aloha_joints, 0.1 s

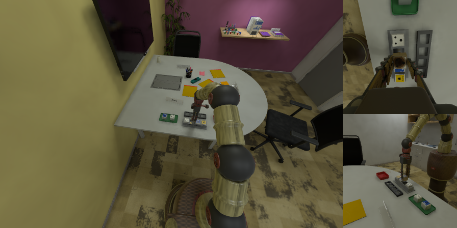R joints -4 40 23 73 0 44 -82, 714 43 118, 0 0 -100, 100 -8 0, 44. Torso joints 249. Camera 56 201 984, 61 6 -79, 9 -100 0
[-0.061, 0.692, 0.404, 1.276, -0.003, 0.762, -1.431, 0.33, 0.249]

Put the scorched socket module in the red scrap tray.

[-0.002, 0.714, 0.393, 1.248, -0.001, 0.779, -1.486, 0.25, 0.249]
